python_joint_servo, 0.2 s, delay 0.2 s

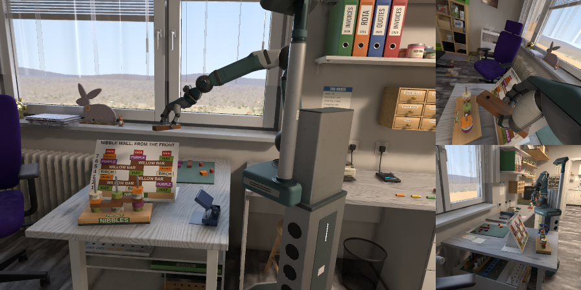R joints -42 -1 116 21 38, 425 371 1140, -9 42 -90, 98 22 1, 26, tips 15 25 124, 23 67 125, 7 64 125. Torso joints 613. Base. Camera -622 975 1341, 74 -63 -23, -64 -77 4
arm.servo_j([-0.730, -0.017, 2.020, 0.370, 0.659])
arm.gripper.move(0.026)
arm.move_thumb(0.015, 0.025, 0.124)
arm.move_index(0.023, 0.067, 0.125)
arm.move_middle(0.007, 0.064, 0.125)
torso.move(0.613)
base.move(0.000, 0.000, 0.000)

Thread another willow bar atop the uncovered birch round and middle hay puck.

arm.servo_j([-0.934, 0.033, 2.009, 0.334, 0.668])
arm.gripper.move(0.011)
arm.move_thumb(0.017, 0.041, 0.120)
arm.move_index(0.023, 0.061, 0.123)
arm.move_middle(0.005, 0.056, 0.121)
